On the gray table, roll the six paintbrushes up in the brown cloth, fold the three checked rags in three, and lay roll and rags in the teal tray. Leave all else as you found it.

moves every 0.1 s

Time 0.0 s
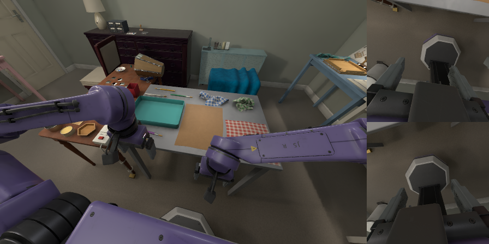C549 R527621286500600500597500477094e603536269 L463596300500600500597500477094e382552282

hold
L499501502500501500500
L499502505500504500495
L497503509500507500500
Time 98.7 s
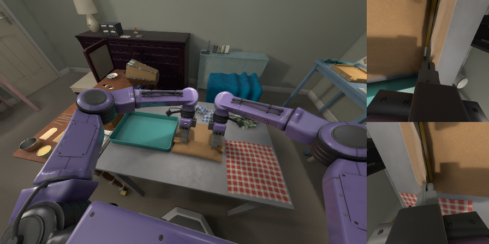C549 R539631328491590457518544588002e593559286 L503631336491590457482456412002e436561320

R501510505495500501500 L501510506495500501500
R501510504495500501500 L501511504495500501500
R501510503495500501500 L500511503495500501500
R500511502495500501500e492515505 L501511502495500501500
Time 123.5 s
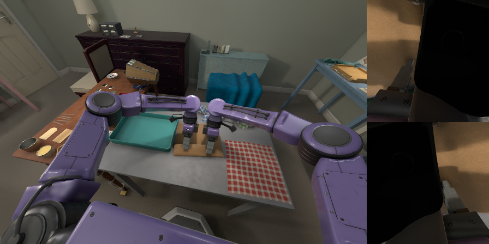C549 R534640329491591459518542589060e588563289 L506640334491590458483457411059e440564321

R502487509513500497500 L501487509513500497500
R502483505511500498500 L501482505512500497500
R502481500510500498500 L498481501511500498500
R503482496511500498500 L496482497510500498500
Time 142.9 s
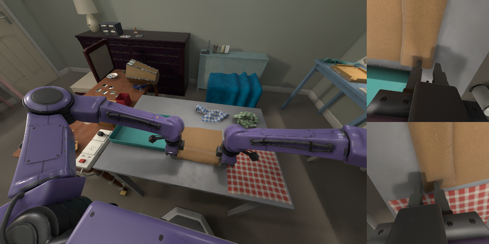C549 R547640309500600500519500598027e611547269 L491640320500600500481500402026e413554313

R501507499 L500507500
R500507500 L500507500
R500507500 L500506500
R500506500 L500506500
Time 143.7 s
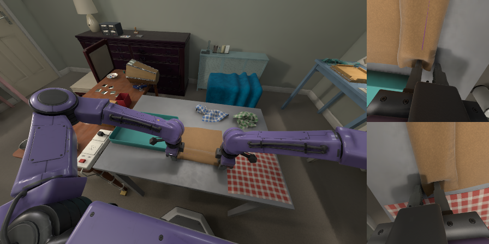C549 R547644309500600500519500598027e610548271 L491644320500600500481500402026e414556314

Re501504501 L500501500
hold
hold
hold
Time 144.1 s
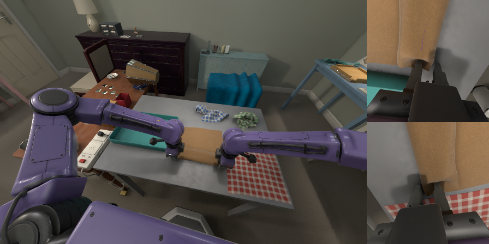C549 R547644309499600500519500598027e611549271 L491644320500600500481500402026e414556314

hold
L499501500
R500502500 L500502500
hold
R501502500500500499495 L500502500500500500496
R501502500
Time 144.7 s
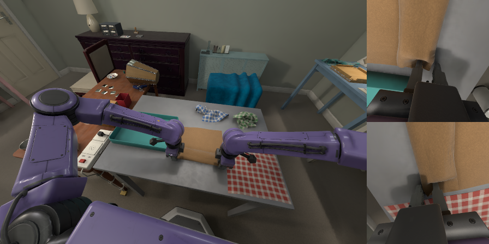C549 R547644309500600501520499598022e611549271 L491645320500600500481500402022e414556314

hold
R500502500499500500500 L500502500
R500502500499500500495 L500502500500500501495
hold
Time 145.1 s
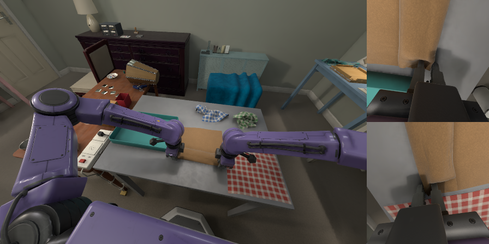C549 R547644309500600500520500598017e611549271 L491645320500600500481500402017e414556314

hold
R501501500 L499502500499500500500
R501501500500500500495 L499502500499500500495
R500502500
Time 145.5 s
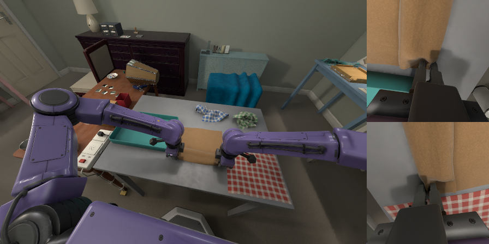C549 R547645309500600500520500598012e610550271 L491645320500600500481500402012e414556314

hold
hold
R500502500500500500497 L500503500500500500497
L500503500500500500497
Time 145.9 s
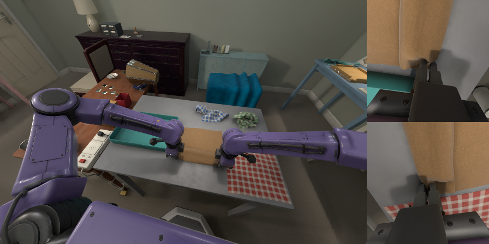C549 R547645309500600501520499598010e610550271 L491645320500600500481500402009e414556314

R500502500500500500497 L500502499500500500497
hold
R500502500499500500497 L500502500499500501497
hold
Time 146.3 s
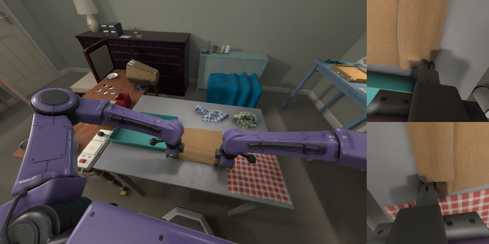C549 R547645309500600500520500598002e610550271 L491645320500600500481500402002e414556314

R500502500499500500497
L499503500
R500503500
L500502500
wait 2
R501501500 L499501500
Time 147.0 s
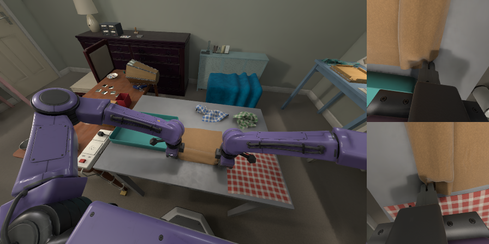C549 R547645309500600500520500598002e610550272 L491645320500600500481500402002e415556314

R501500500 L499500501
R501498501 L500497501
R501495501 L500495502
R501492502 L500492502
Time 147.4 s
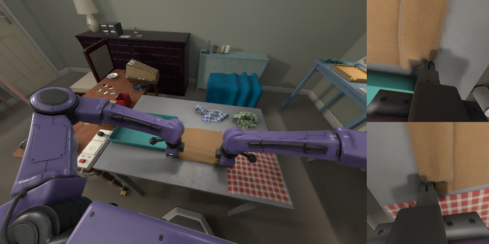C549 R547644309500600500520500598002e610549271 L491644320499600500481500402002e414556314

R501490502 L500490502
R501490502 L500489503499500500500
R501490503499499500500 L500489504
R501490504 L501490505498500500500
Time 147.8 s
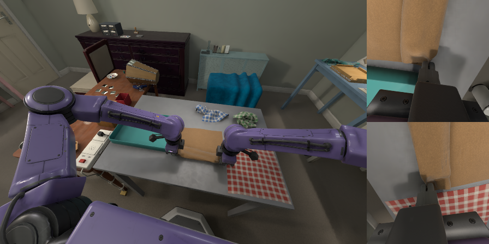C549 R548640310500600499519501598002e611547270 L491640322499600499481499402002e414554313

R501490505498499501500 L501491506498500500500
R502491506497500501500 L501492506497500500500
R502492507497500501500 L501492506497500501500
R502493507496500500500 L502492507496500501500
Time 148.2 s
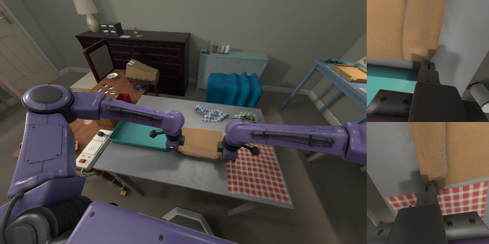C549 R548637312499600496519504598002e611547270 L491637324499600496481495402002e414553313

R501493507496500500500 L502493508496500501500
R502494508496500501500 L502494508496500501500
R502495508496500501500 L502495508496500501500
R502496508496500501500 L502495508496500501500
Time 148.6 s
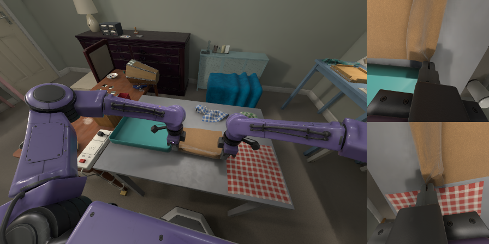C549 R549635315498600491519509598002e609547271 L492635326498600490481490402002e416552313

R502496509496500501500 L502496509496500501500e504504503
R502497509496500501500 L502497510496500501500
R502497509495500501500e496506506 L502498510495500501500
R502497510495500501500e496506506 L502498509495500501500
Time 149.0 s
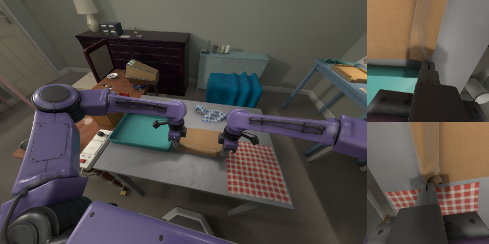C549 R550634318497599486519515597002e608548272 L493634330497599485481485403002e418553315

R503498510496500501500e496506506 L502498509496500501500
R503498509496500501500 L502498508496500501500
R502499507497500500500 L502498507
R501499505497500500500 L501499506497500500500
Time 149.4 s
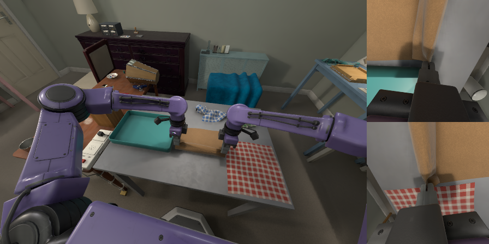C549 R550633321496598481519519596002e606549274 L493633333496598481481480404002e420554316

R501499504 L501499504498500500500
hold
hold
hold
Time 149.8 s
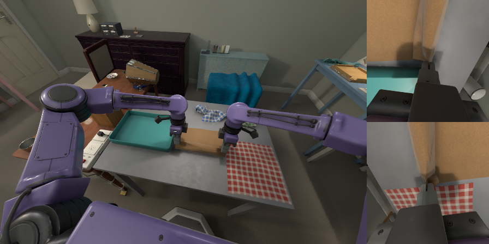C549 R551633322496598480519520596002e606549275 L494633333496598479481479404002e421554316

hold
hold
R500500501499500500500 L500500501
R501500502 L500500503499500500500
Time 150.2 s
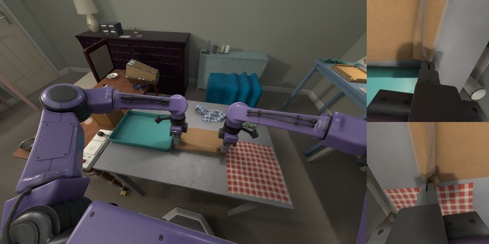C549 R551633323496598480519521596002e606549275 L494633334496598479481479404002e421554316

R501500504498500501500 L501500504498500501500
R501500505497500501500 L501500506497500501500
R501500506496500501500 L502500507496500501500
R502500508496500501500 L502499508496500501500
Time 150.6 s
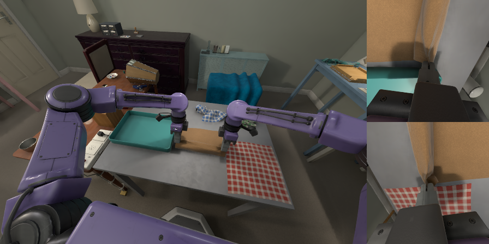C549 R551633324495597476518525595002e604550277 L494633336495597475481475405002e423555317

R502500509495500501500 L502499508496500501500
R502500509495500501500 L502499509496500501500
R502500509495500501500 L502500509495500501500
R502500509496500501500 L502501509495500501500
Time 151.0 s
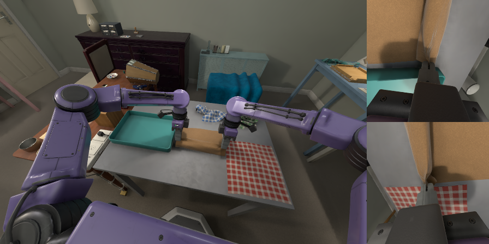C549 R552633328494595470518530594002e601552279 L495633339494595470482470406002e426556318

R502500509496500500500 L502501509496500501500
R502501508495500500500 L502501509496500501500
R502502508495500501500 L502502509496500501500
R502503508495500501500 L502503508495500501500
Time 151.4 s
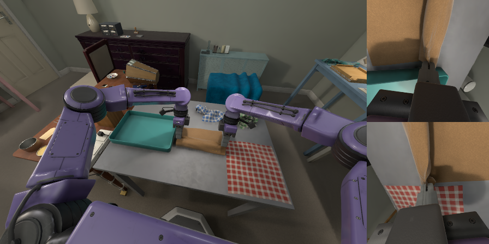C549 R552633331493593465518536592002e598554282 L496633342493594465482465408002e431557319

R502504508496500501500 L502504508496500501500
R503504508496500501500 L502504508496500501500
R502504508496500501500 L502504508496500501500
R502505508496500501500 L502505508496500500500
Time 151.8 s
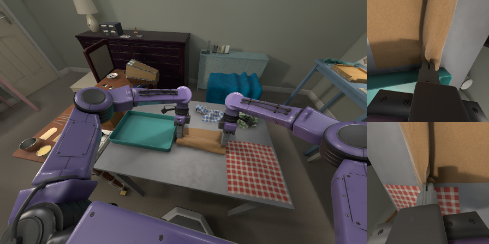C549 R553635334492591460517541590002e595557285 L496635345492591460482459410002e435559320

R502506508496500500500 L502506508496500500500
R502506507496500500500 L501506507496500501500
R501506506496500500500 L501507506496500501500
R501507506497500501500 L501507506497500501500
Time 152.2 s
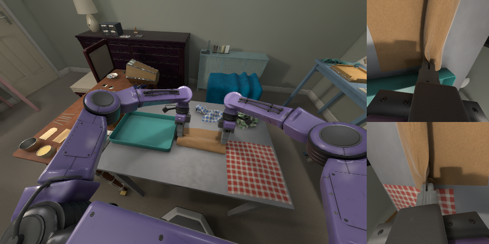C549 R554637336492589456517545588002e591561287 L497637347491589456483455412002e439562321

R501508505497500501500 L501508505497500501500
R502508505497500501500 L501508505497500501500
R501507504497500501500 L501507504497500501500
R501506503497500500500 L501507504497500501500
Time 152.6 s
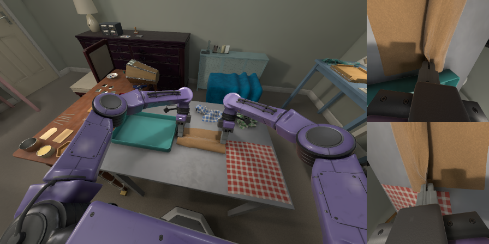C549 R554640338490587452517548586002e587565289 L497640349490587453483452414002e443565321

R501505503498500500500 L500505503
R501504502 L500504502
R501502501499500500500 L500502501499500500500
hold
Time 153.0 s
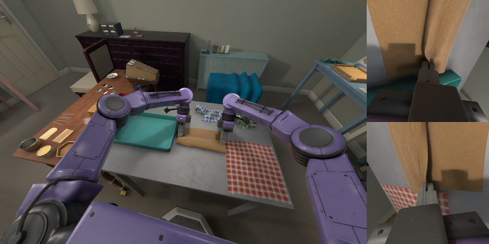C549 R554641338490587451517550585002e585567290 L497641350490587451483450415002e445567322

hold
R500500500
hold
hold
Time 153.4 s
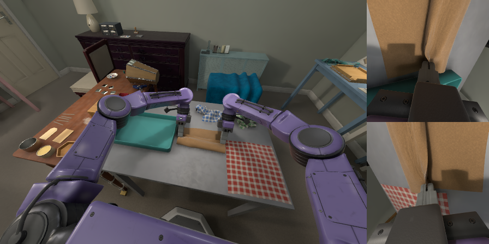C549 R554641339490586451517550585002e585567290 L497641350490587451483450415002e445567322

R500500500500500500510 L500500499500500500510
R500500500500500500504 L500500500500500500504
R500499500500500500495 L500499500500500500495
hold
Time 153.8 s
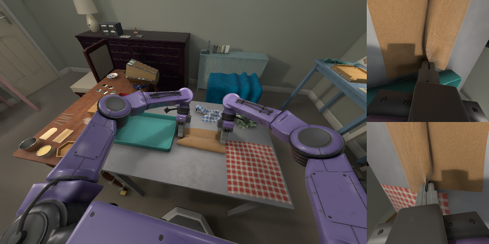C549 R554641339490586451517550585004e585567290 L497641350490587451483450415004e445567322

R500499500500500500497
R500500500 L500500500500500500497
R500500500500500500504
L500500500500500500504
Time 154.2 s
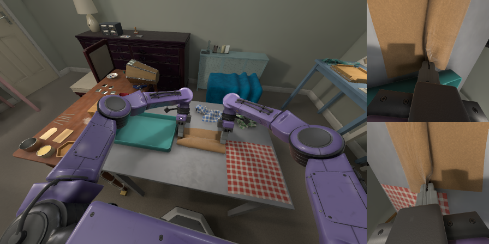C549 R554641339490586451517550585003e585567290 L497641350490586451483450415002e445567322

R500500500500500500506 L500500500500500500507
hold
R500499501500500500507 L501498501501500500507
R500495504502500500500 L501495502502500499500
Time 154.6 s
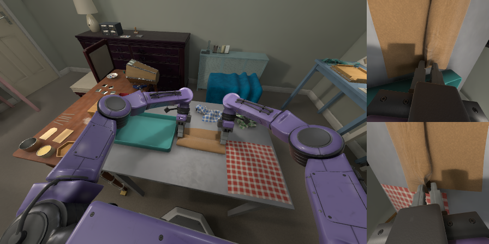C549 R554641339490586451517550585015e585567290 L497641350490587451483450415015e445567322

R501491506504500500505 L502491504504500499505
R501487507507500499500 L501488506506500499500e491493499
R502484506509500498503e513485494 L501485506509500498503
R501484501511500497500 L500484501511500498500
